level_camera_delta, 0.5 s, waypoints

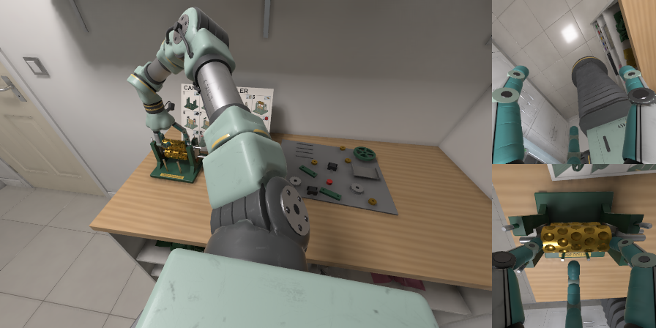R -295 444 596, 3 100 4, 75 1 -67, 68, tips 0 -59 146, 55 35 147, -1 0 135. L -422 149 -23, 0 100 0, 18 0 98, 142, tips 0 82 147, 71 -41 147, -71 -41 147. Base. Head -80 42. Camera 582, 0 67 74, 100 0 0

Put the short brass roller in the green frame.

R501500499500500500505t500496500i503502500m497502501 L501500499500500500500 B500500500 E500500
